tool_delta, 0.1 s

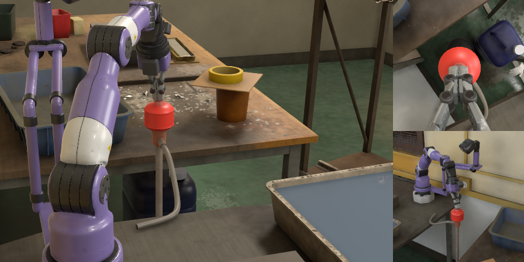R -75 413 1247, 7 93 37, 98 0 -17, 0. Camera 606, 1 37 93, 100 -2 0

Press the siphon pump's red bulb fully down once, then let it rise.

R504500477500500500540
